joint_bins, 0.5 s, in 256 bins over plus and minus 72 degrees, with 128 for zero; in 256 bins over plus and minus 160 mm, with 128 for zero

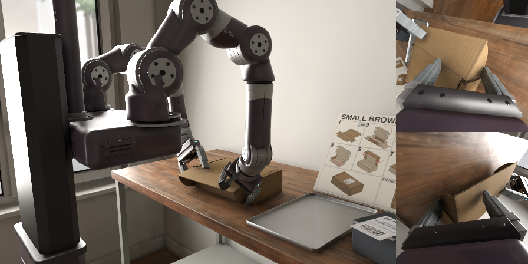R joints 14 37 65 80 -78 -47 51, 384 -105 56, 30 67 -68, -31 74 59, 94. L joints 11 69 6 96 -123 -49 124, 397 110 62, -19 -68 -71, -22 73 -64, 94. Torso joints 858. Base. Camera -330 -828 411, 61 78 -16, 78 -62 -3

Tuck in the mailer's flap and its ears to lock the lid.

108 94 157 131 183 147 100 255 115 99 135 151 144 165 113 254 132 128 128 128
